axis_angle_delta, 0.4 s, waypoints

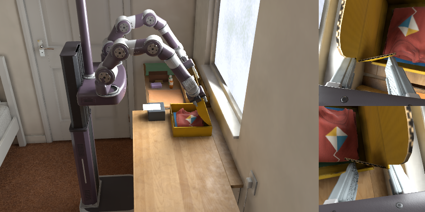R 576 -142 244, 42 46 -78, 88 -2 47, 50. L 575 126 259, 44 -49 -76, -87 1 -50, 50. Base. Camera 223 -1779 1209, 6 86 -51, 100 -7 0

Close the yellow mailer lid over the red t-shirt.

right position: -2.3 0.2 -1.8; rotation: 0.16 -0.97 0.20 4.1; gripper: 4.7
left position: -2.1 0.0 -2.9; rotation: -0.19 -0.97 -0.13 2.7; gripper: 4.7
base: 0.0 0.0 0.0
